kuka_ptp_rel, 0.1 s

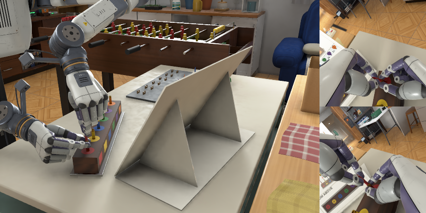R joints 1 13 -36 109 -36 -36 128, 547 -14 73, 62 74 -27, 77 -64 0, 0, tips 15 37 124, 16 54 126, 7 45 63, -10 42 56, -22 41 51. L joints 94 21 -111 104 50 -61 82, 550 -8 109, 0 1 -100, -96 29 0, 0, tips 15 -39 124, 16 -55 125, 7 -45 64, -10 -42 57, -22 -41 52. Torso joints 655. Base. Camera 1098 -397 448, -58 71 -40, 78 63 0

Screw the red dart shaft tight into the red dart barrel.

R: PTP_REL {A1 -0.10, A2 -0.07, A3 0.05, A4 -0.19, A5 -0.22, A6 0.23, A7 0.14}
R: GRIP(0.5)
L: PTP_REL {A1 0.96, A2 0.82, A3 -1.59, A4 -1.29, A5 4.95, A6 6.73, A7 -10.80}
L: SET_little({little_x -0.3, little_y -0.3, little_z -1.1})
SET_torso({t1 1.3})
